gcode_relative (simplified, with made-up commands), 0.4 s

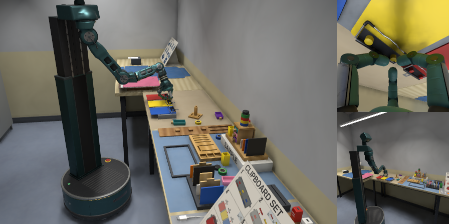R 385 423 854, -1 30 -95, -89 43 15, 18, tips 0 -17 136, 15 9 136, -15 9 137. Base. Camera 1489 -1101 1569, -54 74 -40, 81 59 1

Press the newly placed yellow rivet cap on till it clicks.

G91 G1 X0.1 Y0.2 Z-4.2 A0.0 B0.0 C0.0 S3.2
M100 (thumb) 0.0 5.2 0.0
M100 (index) -4.9 -3.7 0.1
M100 (middle) 4.9 -2.3 0.4
